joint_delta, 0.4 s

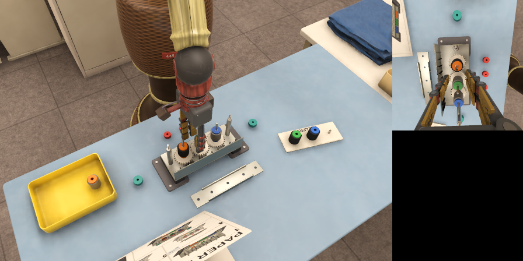R joints -4 26 32 83 0 37 -109, 635 43 93, 1 0 -100, -92 -40 0, 46. Torso joints 262. Base. Camera 1100 -5 817, -56 6 -82, 12 99 0

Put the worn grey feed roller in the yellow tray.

R484500502503501501515478 B500500500
